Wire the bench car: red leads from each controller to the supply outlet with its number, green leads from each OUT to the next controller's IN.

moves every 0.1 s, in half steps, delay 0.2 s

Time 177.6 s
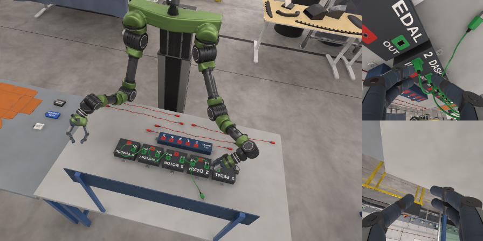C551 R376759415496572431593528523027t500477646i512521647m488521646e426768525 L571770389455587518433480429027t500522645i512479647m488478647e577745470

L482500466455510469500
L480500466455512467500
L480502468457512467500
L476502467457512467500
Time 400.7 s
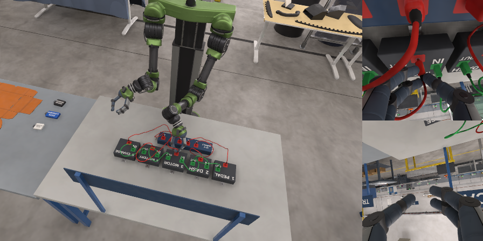C551 R426731451460534415589494455023t500479646i512520647m488519647e468768555 L518778418497577436595482473002t500509645i512486647m488494647e549762528

Lt500486493i500512495m500511494
hold
Lm500511495
hold
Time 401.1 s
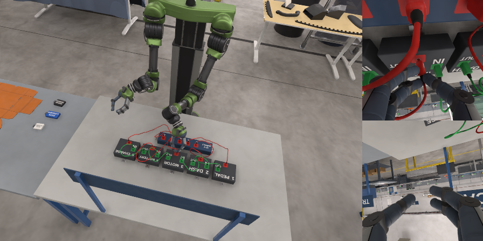C551 R426731451460534415589494455023t500479646i512520647m488519647e468768555 L518778418496576435595482473001t500509645i512486646m488495646e549762528

L504510501
L502514502
L499518504
L497522506
L497526506
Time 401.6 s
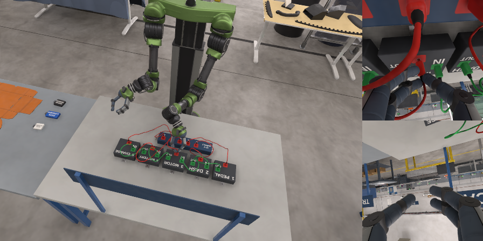C551 R426731451460534415589494455023t500479646i512520647m488519647e468768555 L517778418496576435595482473001t500508644i512487646m488494646e549762528

L499528506
L499530506
hold
L501524506
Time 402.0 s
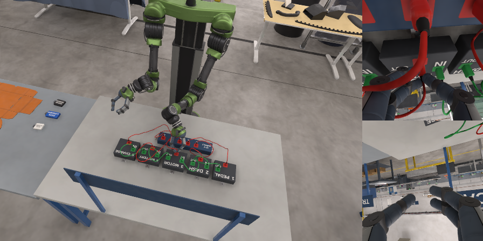C551 R426731451460534415589494455023t500479646i512520647m488519647e468768555 L517780419497576435595482473000t500508644i512487646m488494646e549762529

hold
hold
hold
hold
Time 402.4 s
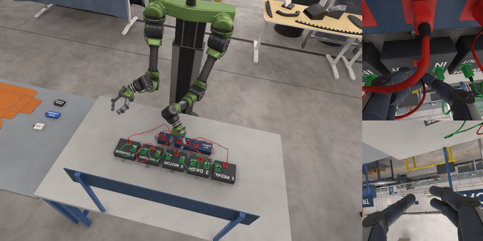C551 R426731451460534415589494455023t500479646i512520647m488519647e468768555 L517780419497575434595481474000t500508644i512493644m488494646e549762529

L499526504
L499530506
L497530504
L496530501
L500530500
L504530501
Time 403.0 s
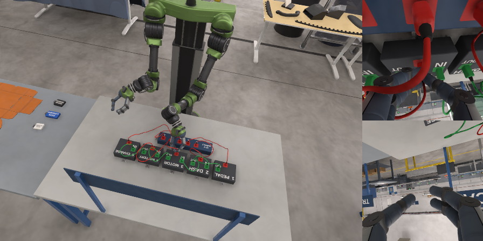C551 R426731451460534415589494455023t500479646i512520647m488519647e468768555 L517780419497575434595481474000t500509644i512495643m488495646e549762530

L502530500
L500526502i500502500
L500512502t500495497i500496501m500503498
L502496502t500509500i500485503m500488500
